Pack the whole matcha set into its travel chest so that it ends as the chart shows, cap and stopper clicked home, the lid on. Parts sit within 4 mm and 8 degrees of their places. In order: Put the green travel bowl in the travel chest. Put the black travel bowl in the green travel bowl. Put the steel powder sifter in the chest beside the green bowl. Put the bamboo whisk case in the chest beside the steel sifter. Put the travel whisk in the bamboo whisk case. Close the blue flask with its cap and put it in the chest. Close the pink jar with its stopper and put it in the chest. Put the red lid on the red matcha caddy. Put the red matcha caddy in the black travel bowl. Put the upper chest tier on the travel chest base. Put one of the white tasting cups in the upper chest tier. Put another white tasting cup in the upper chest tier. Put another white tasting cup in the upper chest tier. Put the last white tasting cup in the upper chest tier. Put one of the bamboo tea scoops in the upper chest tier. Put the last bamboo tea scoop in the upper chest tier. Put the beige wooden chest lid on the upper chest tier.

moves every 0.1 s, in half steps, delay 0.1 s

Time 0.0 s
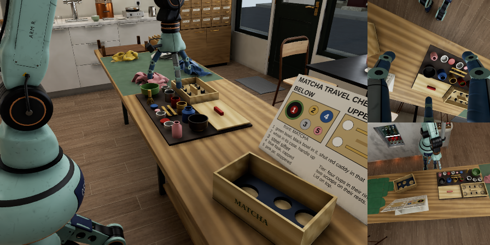C528 R486577479500600501472499596142t500418647i571541647m429541647e420483431

hold
B503502501
B510508505
B519515510
B528522514
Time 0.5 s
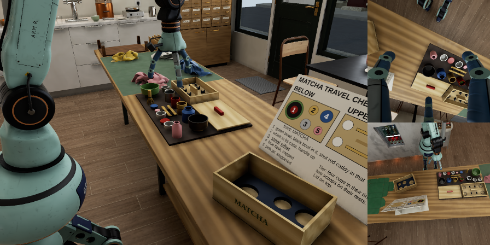C528 R488577484500600501471499596142t500418647i571541647m429541647e423483435

B535528517
B539532520
B541533520
B539531519
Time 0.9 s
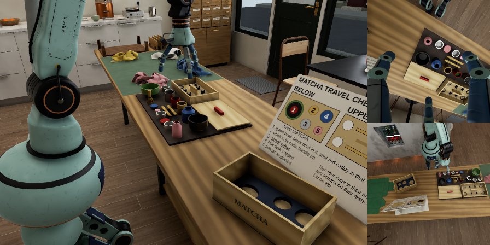C528 R496577507500600501465500594142t500418647i571541647m429541647e434483454

B536528518
B530524516
B522518512
B514511507
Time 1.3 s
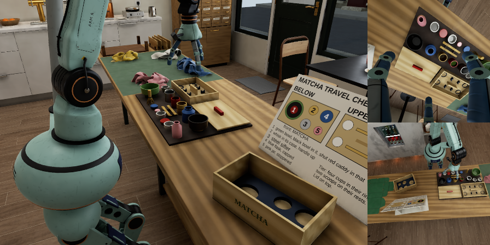C528 R502577526500600500461500592142t500418647i571541647m429541647e442484470

hold
hold
hold
hold
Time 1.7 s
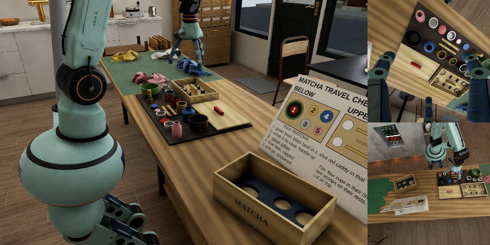C528 R502577527500600501460499592142t500418647i571541647m429541647e443484471

hold
hold
hold
R488492514t500502500i498499500m502499500
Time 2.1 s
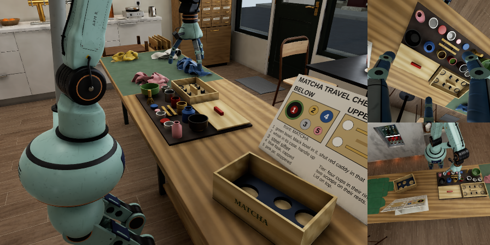C528 R503577527500600501460499592142t500418647i571541647m429541647e443483471

R474490535500498500500t500505500i496498500m504498500
R458506559500496500500i496498500m504498500
R445526575500496500500t500504500i496498500m504498500
R437540587500496500500t500503500i497498500m504498500
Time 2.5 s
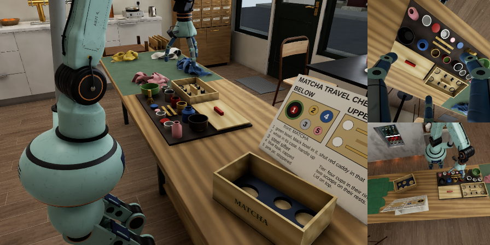C528 R494578539500600500459500591137t500423647i566538647m434538647e443484475

R432548592500494500500t500503500i497498500
R430552594502494502500t500503500i498499500m502499500
R432554592502494502500t500501501i497498501m503498501
R433554590502494500500t500510502i486492502m514492502
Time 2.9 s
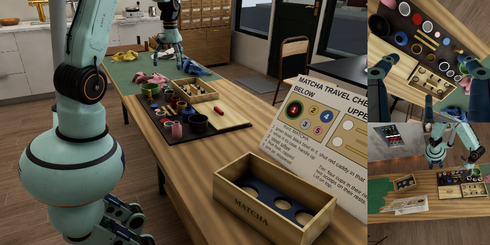C528 R478589559500600500455500589129t500427647i563536647m437536647e444489489

R434552592502494500500t500503501i496497501m504497501
R434554592502496502500t500511501i487492501m513492501
R432556592502496502500t500495498i507504498m492504498
R433558590502494502500t500495498m492505498
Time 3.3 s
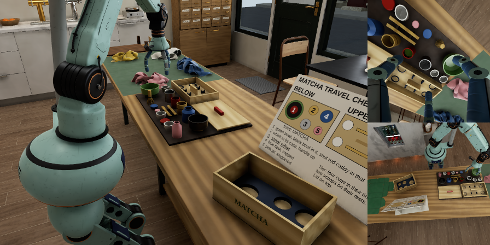C528 R463601579500600500451500587108t500435648i553530649m447530649e443498505

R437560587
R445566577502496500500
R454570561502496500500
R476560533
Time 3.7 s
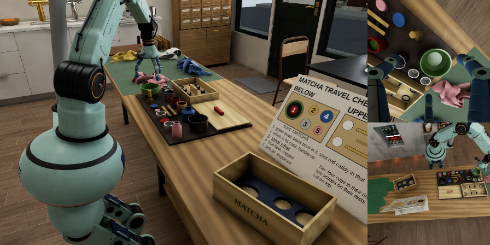C528 R450615596500600499448501586127t500428647i562535647m438536647e439510521

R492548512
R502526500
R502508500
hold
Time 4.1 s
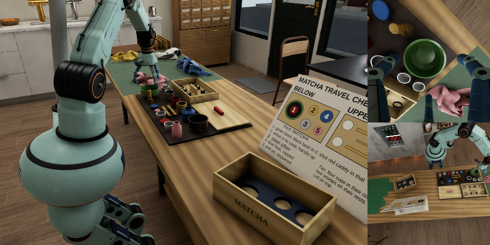C528 R449622597500600500448500586127t500428647i562535647m438536647e440513523

hold
R502478498
R501460492500498500500
R497474464500490500500
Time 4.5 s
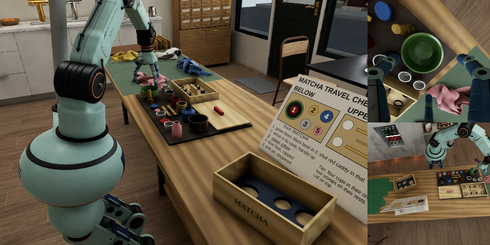C528 R449617595500600501447499585127t500428647i562535647m438536647e439511521

R496500444500486500500
R498522458500490500500
R499534486
R500526500
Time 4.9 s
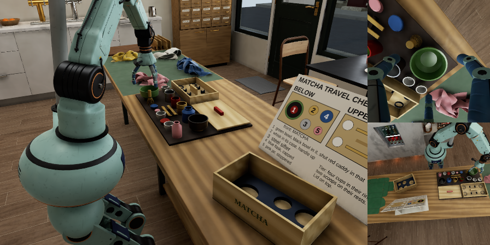C528 R449621588500600501442499581127t500428647i562535647m438536647e440507518

hold
hold
hold
R500516500t500507500i495497500m505497500
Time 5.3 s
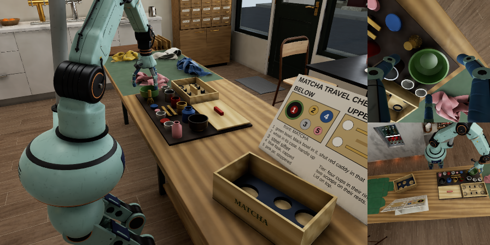C528 R449622588500600501442499581127t500428647i562535647m438536647e440508518

R500532500t500513500i490494500m510494500
R500536500t500512500i490494500m510494500
R500532500i490494500m510494500
R500520498t500504500i496498500m509495500
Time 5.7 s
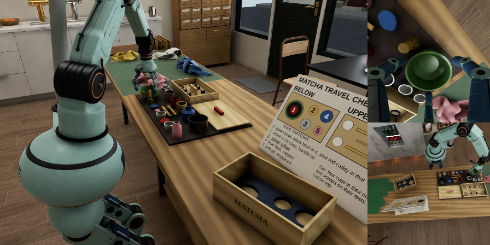C528 R449629588500600500442500581102t500441647i551529647m448530647e441511521

Rt500503500i496498500m504498500
R500500500t500505500i496498500m499500500
Rt500497500i495497500m504498500
Rt500505501i485492499m515491499
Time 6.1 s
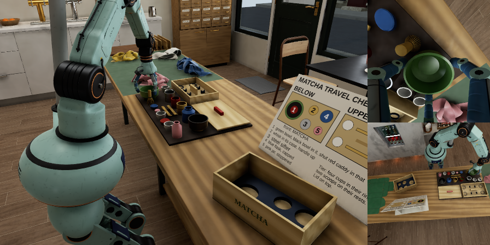C528 R449630588500600501442500581096t500444647i548527647m451528647e441511521

Rt500515499i474485495m527484495
Rt500523498i468482492m533482492
R500498500t500520498i470485493m531484493
R500484500t500517499i474487495m527487495
R500466500t500513500i478489497m523489497
